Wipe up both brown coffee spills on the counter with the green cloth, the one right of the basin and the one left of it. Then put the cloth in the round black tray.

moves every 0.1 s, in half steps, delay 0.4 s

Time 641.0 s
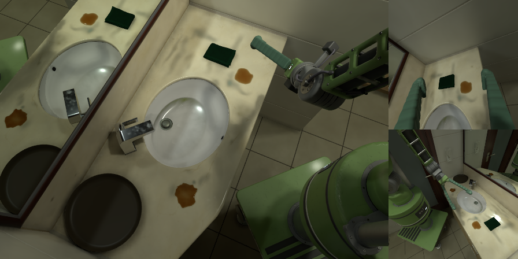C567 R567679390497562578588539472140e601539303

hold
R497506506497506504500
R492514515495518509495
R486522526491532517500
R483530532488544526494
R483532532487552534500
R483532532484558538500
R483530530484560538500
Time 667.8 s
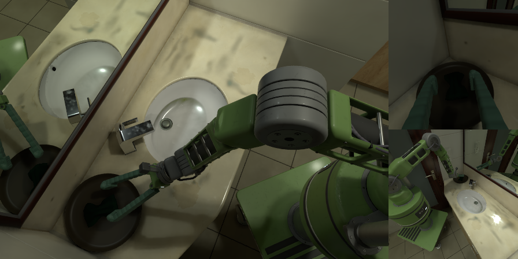C567 R438728284421555474468500595091e540594299

R579470526500500498522
R559478521501500496500
R538484514
R519494507
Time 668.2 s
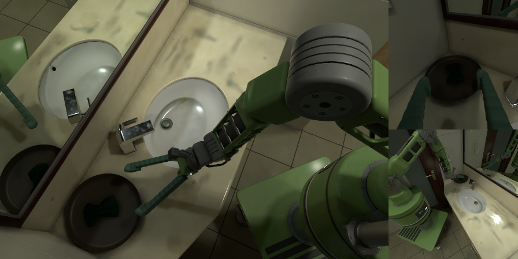C567 R459719291422556474468500595127e549580305

hold
hold
hold
R502500500
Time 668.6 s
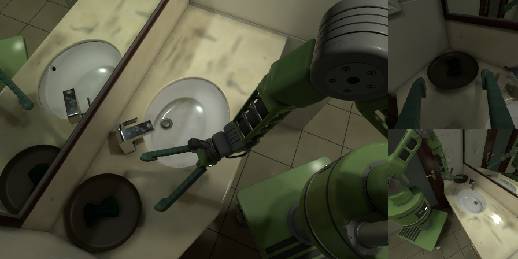C567 R468716294422557474468500595140e554574308

hold
R500500500
hold
hold
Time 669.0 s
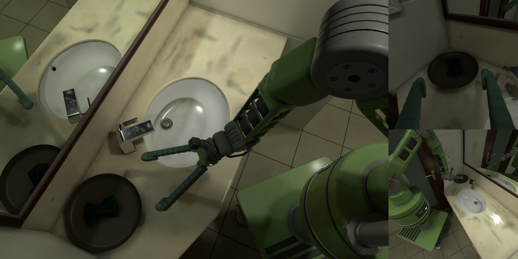C567 R469716294423558474468500595140e554574308

hold
hold
hold
hold
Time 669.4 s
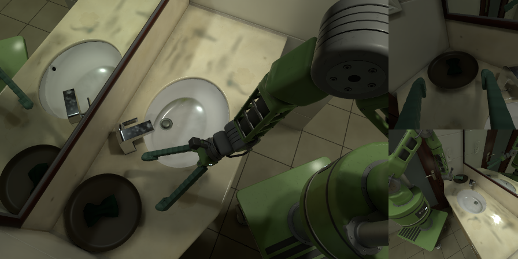C567 R469716294423558474468500595140e554574308

hold
hold
hold
hold
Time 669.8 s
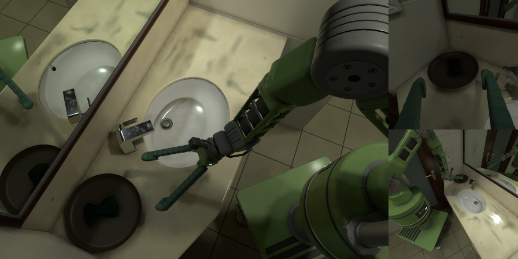C567 R469716294423558474468500595140e554574308

hold
hold
hold
hold
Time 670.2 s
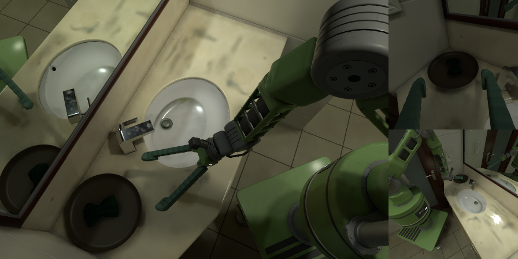C567 R469716294423558474468500595140e554574308

done
